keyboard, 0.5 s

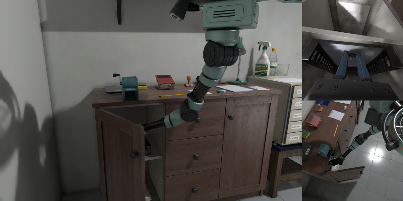R -131 607 1146, -19 79 59, -95 0 -31, 23. Camera 637, 0 25 97, 100 1 0

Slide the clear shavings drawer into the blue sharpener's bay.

> d2 r21 s9 x23
